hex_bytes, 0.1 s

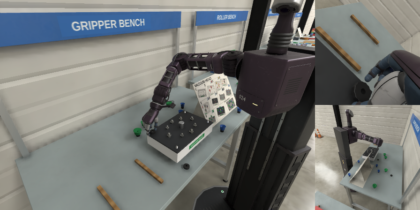R -42 516 683, 0 100 0, -63 0 -77, 24, tips 13 14 105, 12 64 106, 6 36 62, -8 34 55, -18 33 50. Base. Camera 635, -1 47 88, 100 3 0

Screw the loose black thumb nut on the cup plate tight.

8067F78017FF80280ECE5800800800800800800800800800800800800800800800800800800
